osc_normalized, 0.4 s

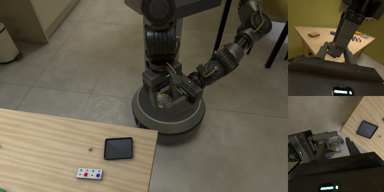R 507 -383 172, 12 1 -99, 13 -99 1, 60. L 507 -382 157, 12 -99 -3, -99 -12 0, 49. Camera 888 -637 707, -59 29 -75, 47 88 -3

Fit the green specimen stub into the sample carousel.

[-0.010, -0.012, 0.129, 0.000, 0.000, 0.000, -0.13, 0.000, -0.004, 0.002, 0.000, 0.000, 0.000, 0.28]
